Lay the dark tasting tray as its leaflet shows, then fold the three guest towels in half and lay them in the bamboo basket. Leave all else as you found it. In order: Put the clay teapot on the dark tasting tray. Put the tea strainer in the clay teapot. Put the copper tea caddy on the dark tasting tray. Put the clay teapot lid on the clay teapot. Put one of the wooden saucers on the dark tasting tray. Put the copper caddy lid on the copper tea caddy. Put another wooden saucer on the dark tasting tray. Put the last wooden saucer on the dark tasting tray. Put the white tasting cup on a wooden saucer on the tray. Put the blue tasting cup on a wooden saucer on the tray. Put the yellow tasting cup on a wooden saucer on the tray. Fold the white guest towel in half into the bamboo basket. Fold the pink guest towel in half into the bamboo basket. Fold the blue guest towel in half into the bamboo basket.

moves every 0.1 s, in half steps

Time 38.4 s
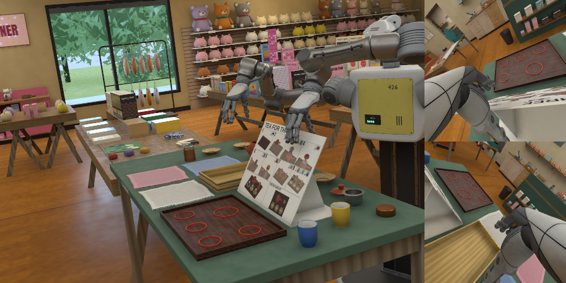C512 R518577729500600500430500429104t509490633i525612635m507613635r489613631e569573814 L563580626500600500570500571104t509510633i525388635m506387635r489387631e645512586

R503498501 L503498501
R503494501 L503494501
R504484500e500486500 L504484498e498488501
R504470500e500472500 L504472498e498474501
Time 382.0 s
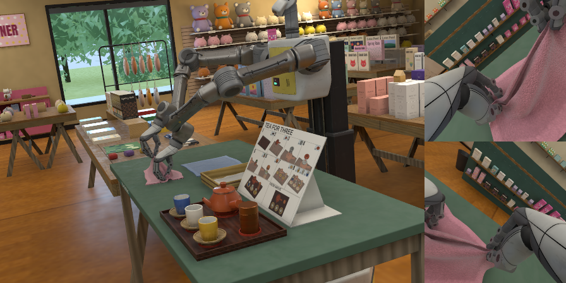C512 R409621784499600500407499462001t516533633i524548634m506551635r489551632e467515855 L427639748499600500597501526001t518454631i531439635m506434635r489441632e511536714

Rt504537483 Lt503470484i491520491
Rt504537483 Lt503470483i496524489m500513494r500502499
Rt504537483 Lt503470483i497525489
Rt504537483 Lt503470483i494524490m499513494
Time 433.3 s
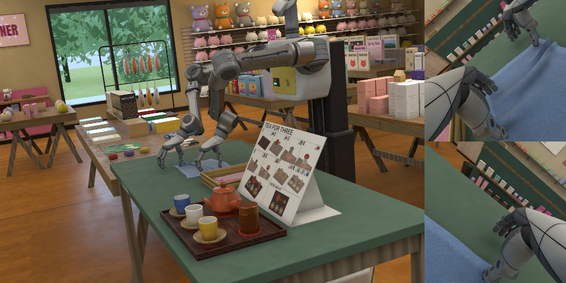C512 R432637788489599495411487457079t511504634i525598635m506598635r489599631e472537871 L479635759499600500596501527077t511496634i525402635m507402635r489401631e510519710

R502500499
R502500499
R502500499
hold
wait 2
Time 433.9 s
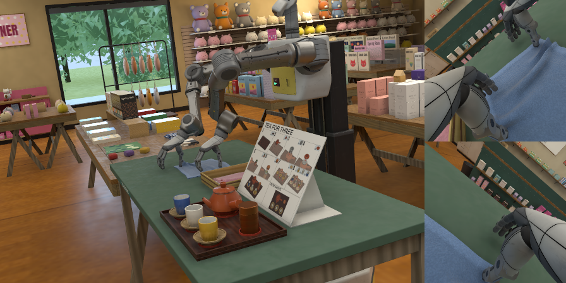C512 R432638788489599495410488457079t511504634i525598635m506598635r489599631e472537871 L479635759499600500596501527077t511496634i525402635m507402635r489401631e510519710

R497500497
R491500495
R489498494
R489500494t500503500
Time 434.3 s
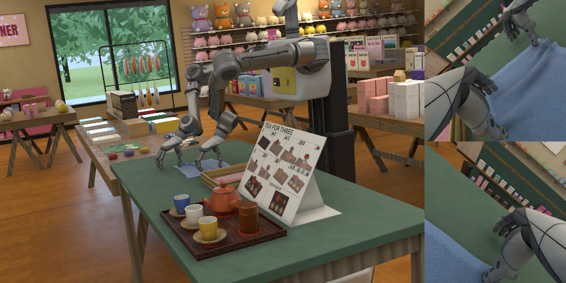C512 R430638787489599495410488457081t511501634i525598635m506598635r489599631e472537870 L479635759499600500596501527077t511496634i525402635m507402635r489401631e510519710

R488500492
R489500494t501504501
R489498494t501505501
R489498494t501506501
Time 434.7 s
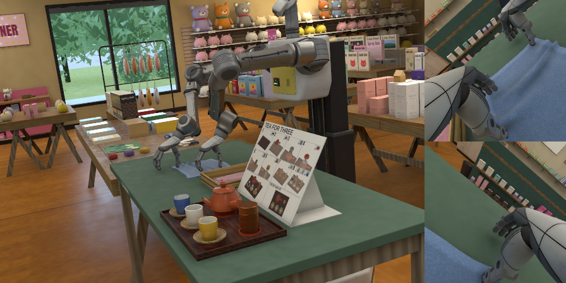C512 R427638786489599495410488457081t511501634i525598635m506598635r489599631e472537869 L479635759499600500596501527077t511496634i525402635m507402635r489401631e510519710

R488500492t501507501
R489500494
R489498494t501507500
R489498494t501508500
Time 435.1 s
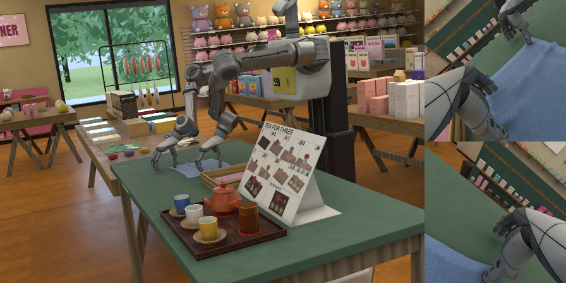C512 R424638785489599495410488457079t511504634i525598635m506598635r489599631e471537867 L479635759499600500596501527077t511496634i525402635m507402635r489401631e510519710

R486500493
R489500494
R494498496
Rt501505501
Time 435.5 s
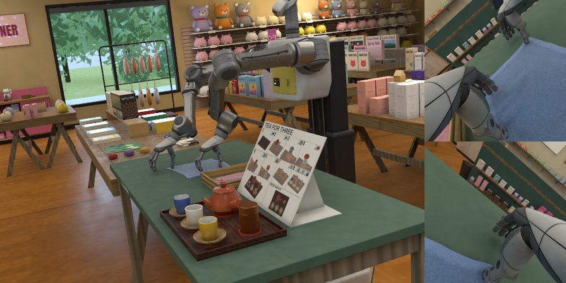C512 R422638784489599495410488457078t511505634i525598635m506598635r489599631e471538866 L479635759499600500596501527077t511496634i525402635m507402635r489401631e510519710

hold
hold
R506486499502500499500t500503500i500501500m500501500r500501500
R514474503503500497500t500498500i500504500m500504500r500504500 L502498499
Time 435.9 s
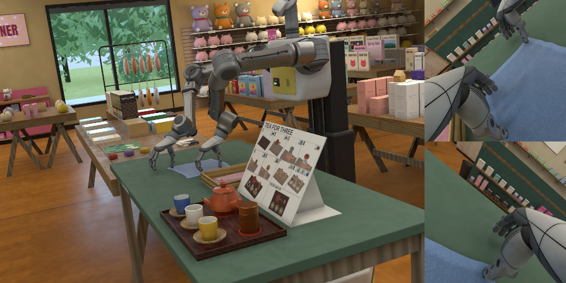C512 R422636784490599496410489457075t511507634i525599635m506599635r489599631e471537866 L479635759499600500596501527077t511496634i525402635m507402635r489401631e510519710

R530472509503500497500t499491500i500508500m500508500r500508500 L499496498
R543476514502500495500t498488500i500508500m500508500r500508500e501474513
R551482517e503478516 L500498500
R554490520503498497500t499496499 L500500500
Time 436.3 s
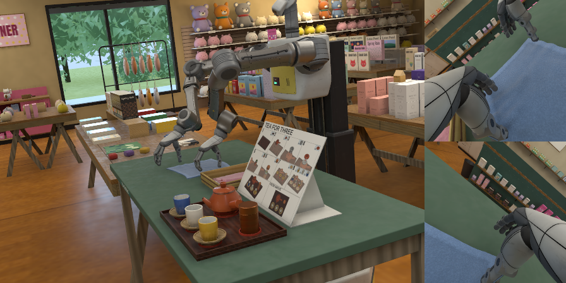C512 R432632788493600497410492457096t510495634i525608635m507607635r489608631e471531870 L479635759499600500596501527078t511496634i525402635m507402635r489401631e510519710

R555498522502498495500
R554496518502498495500 L500500500
R555498518 L500502500500498500500
R556498519503498497500e506496513
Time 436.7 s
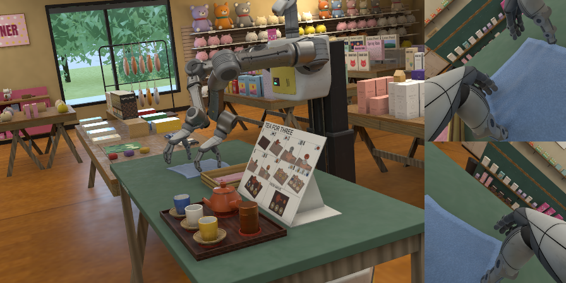C512 R443632792495600498410495456097t509495633i525608635m506608635r489608631e473530875 L478636759499600500596501528078t511496634i525402635m507402635r489401631e510520710

R556496519e505494511 L502500499
R555498518502498495500 L501502497
R551512517 L501502497
R543524514 L502500499
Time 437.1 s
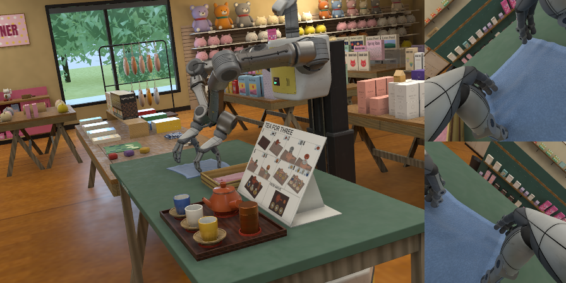C512 R453632796498600499411497455097t509495633i525608635m506608635r489608631e475530879 L478636759499600500596501528078t511496634i525402635m507402635r489401631e510520710

R530526509502500499500
R519520505 L502500499
R509510501
hold
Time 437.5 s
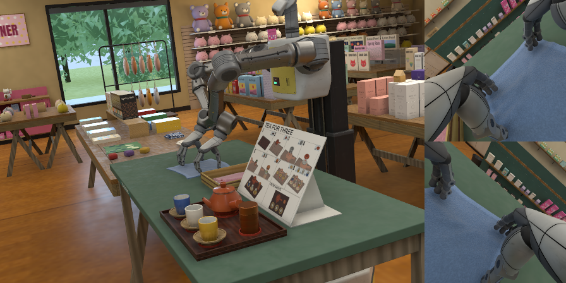C512 R457637797498600500411498455097t509495633i525608635m506608635r489608631e476534880 L478637759499600500596501528078t511496634i525402635m507402635r489401631e510520710

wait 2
R502500499 L502500499
R502502499 L502502499
R502504499
R502504499 L504502498
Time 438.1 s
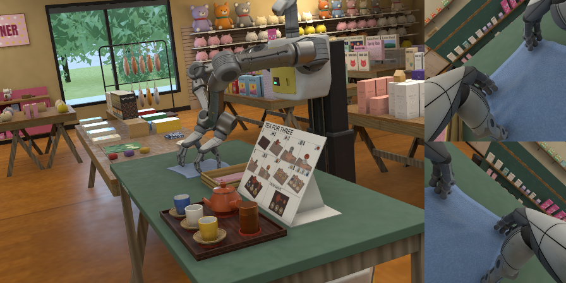C512 R457638797498600500411498455097t509495633i525608635m506608635r489608631e476535880 L478637759499600500596501528078t511496634i525402635m507402635r489401631e510521710

R502504499 L504502498
R502504499 L502502499
R504504498 L502504499
R504502498
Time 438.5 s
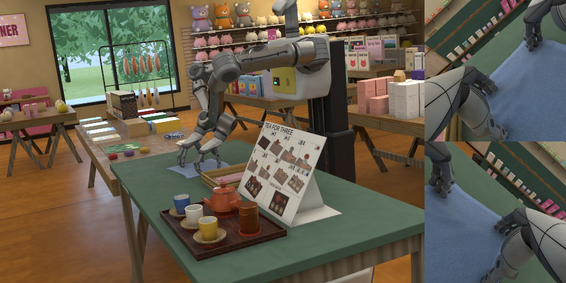C512 R457639797498600500411498455097t509494633i525608635m506608635r489608631e476536880 L478638759499600500596501528078t511496634i525402635m507402635r489401631e510522711

R502502499 L504504500
hold
R504504498 L502502499
L502504499
Rt500500501
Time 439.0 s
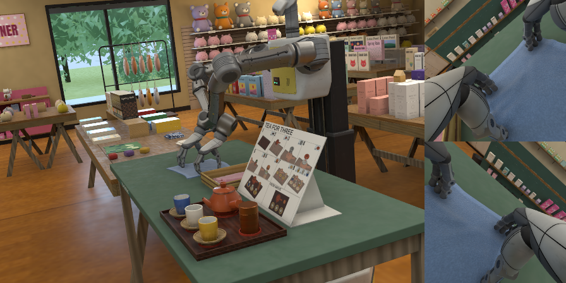C512 R457639797498600500411498455097t509494633i525608635m506607635r489608631e476536879 L478639759499600500596501528078t511496634i525402635m507402635r489401631e510522711

Rm500501501
hold
R504506500 Lt500501500
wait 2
Rt500501499i500496500m500498499r500497500 Lt501495500i500503500m500504500r500503500
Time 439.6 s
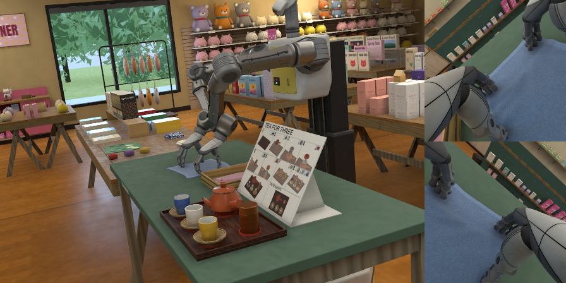C512 R457639797498600500411498455096t509495634i525608635m506607636r489608631e476536879 L478639759499600500596501528078t511496634i525402635m507402635r489401631e510522711

R503504501t500502499i500495500m500496499r500495500 Lt501494500i500505500m500505500r500505500
Ri500495500 L504504498
Rt501506500i500494500m500494500r500495500 Lt501494500i500505500m500505500r500505500
Rt501508501i500494501m500494501r500495500 L504504500t501494500i500505500r500505500
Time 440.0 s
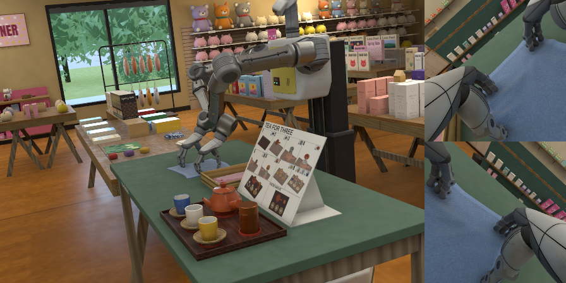C512 R457639797498600500411498455094t509494633i525603635m506605635r489603631e476536879 L478639759499600500596501528074t511494633i525405635m507403635r489406631e510522711

Ri500494500m500494501r500495500 Li500505500r500505500
R504504498t500502500i500494500m500494500r500495500 Lt501494500i500506500m500505500r500505500
Rt500502501r500495500 Lt501493500r500505500
Ri500494500r500495500 Li500505500r500505500
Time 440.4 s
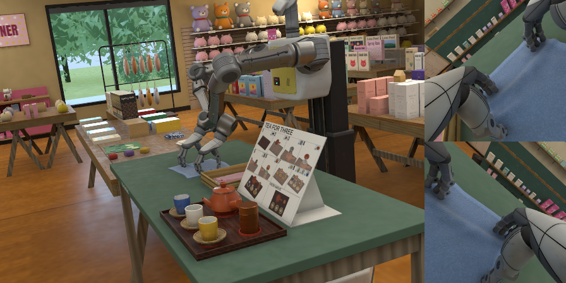C512 R457639797498600500411498455088t510495633i525598635m506601635r489596631e476536879 L478639759499600499596502528070t512492633i525409635m507404635r489413631e510522711

Ri500494501m500495501r500495500 Li500505500m500505500r500505500
R504504500t500502500i500494500m500495500r500495500 Lt501493500i500505500r500505500
Ri500494500m500495500r500495500 Li500505500r500505500
R504504500i500495500r500495500 Lt501493501i500505500m500505500r500505500
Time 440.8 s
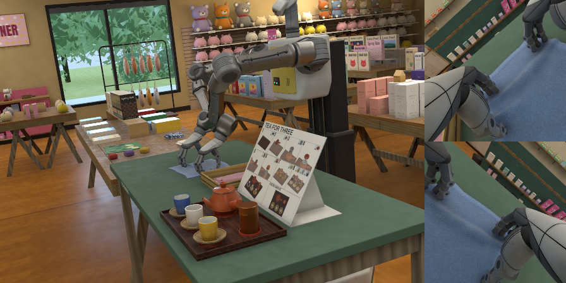C512 R457639797498600500411498455085t510495633i525593635m506598635r489590631e476536879 L478639759498600500596502528067t512490633i525410635m507405635r489419631e510522711

R504502500i500494500m500495500r500495500 Lr500505500
Rm500495500r500495500 Lt500498500i500505500m500505500r500505500
R504504500t500501501i500495500m500495500r500495500 Lt500499500i500505500m500505500r500505500
Ri500495500m500495500r500495500 Li500505500m500505500r500505500
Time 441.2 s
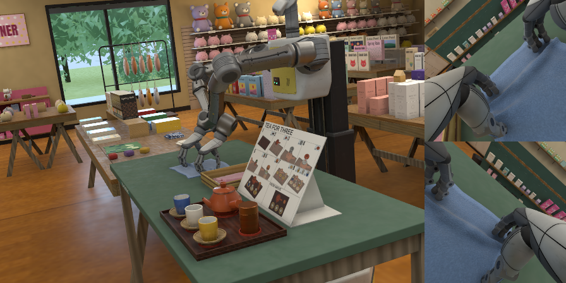C512 R457639797498600500411498455081t510495633i525590635m506595635r489585631e476536880 L478639759499600500596501528064t512490634i525412635m507407635r489424631e510522711

Ri500495500m500495500r500495500 Li500505500m500505500r500505500
Ri500495500m500495500r500495500 Li500505500m500505500r500506500
Ri500495500m500495500r500495500 Li500505500m500505500r500506500
Rt500501500i500495500m500495500r500495500 Li499505500m500505500r500506500
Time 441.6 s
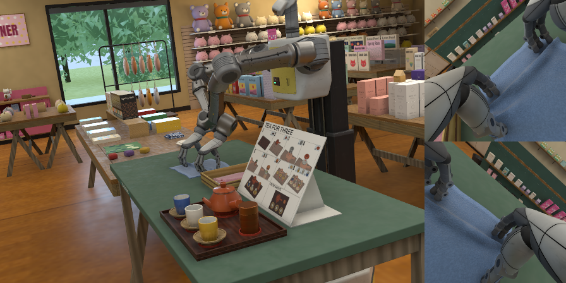C512 R457639797498600500411498455078t510495634i525587635m506591635r489578631e476536880 L478639759498600500596502528062t512491634i525415636m507411635r489431632e510522711

Ri500495500m500495500r500495500 Li499506500m500505500r500506500
Ri500495500m500495500r500495500 Lm500505500r500506500
Ri500495500m500495500r500495500 Li500506500m500505500r500506499
Ri499495500m500495500r500495500 Li500506499m500505500r500507499
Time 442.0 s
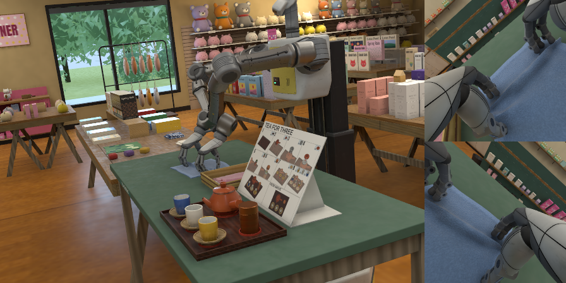C512 R457639797498600500411498455075t509495633i525585636m506587635r489571631e476536880 L478639759498600500596502528058t512491634i525417636m507415635r489437632e510522711

Ri499494500m500495500r500495500 Li500507499m500505500r499507499
Rm500495500r500495500 Lm500505500
Ri500494500m500495500r500495500 Li500505500m500505500r500506500
Ri500494500m500495500r500494500 L504504500i500505500m500505500r500506500
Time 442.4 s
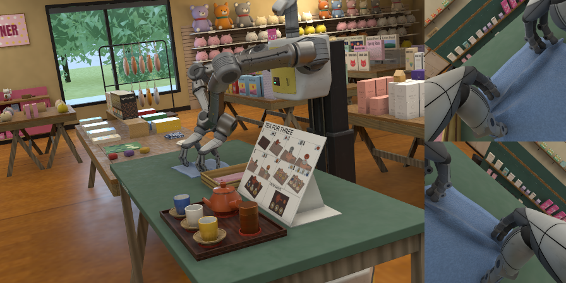C512 R457639797498600500411498455072t509495633i525583636m506584636r489565632e476536880 L478639759498600500596502528054t512491634i525422635m507419635r488442632e510522711

Rt500501500i500493499m500494499r500494500 Li500505500m500505500r500506499
Ri500497499r500494500 L506504499i500506500m500505500
Rm500494499r500494500 Li500506500m500505500
Rm500495500r500494500 Li500507500m500506500
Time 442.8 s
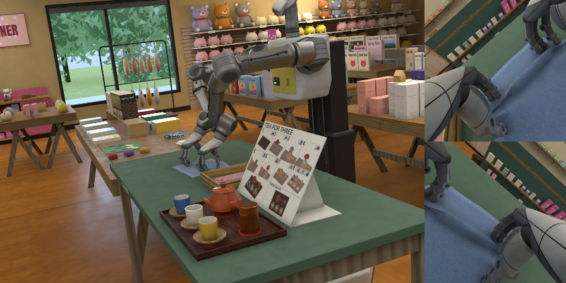C512 R457639797498600499411498455069t509495633i525581635m506579635r489558632e476536880 L477639759498600499596502528051t512491634i525425636m507422636r488447632e510522711

Ri500499500r500494499 L506506499i500508499m500506499
Rm500496500r500495499 Li500504499m500506499
Rm500495500 Lm499506499
L507504501m499506500
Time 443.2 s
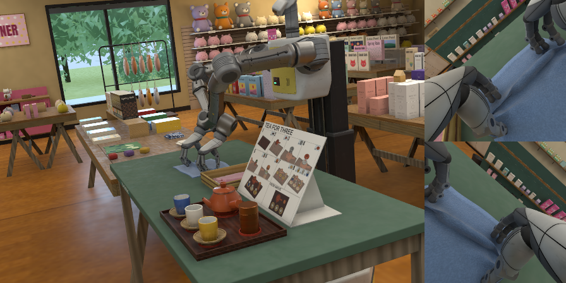C512 R457639797498600500411498455068t510495633i525581635m506577635r489553631e476536880 L477639759498600500596502528048t512491634i525427636m507426635r488447631e510522711

Rm500494500
Rt500510502i499495500m500497499r500517500 L506506499t501494500m500501499r500499500
Rt501527501i499487497m500493497r500520500 Lt502478498i499510498m500506498r500487500
Rt502544498i498479494m500488495 Lt504463493i498518494m500510496
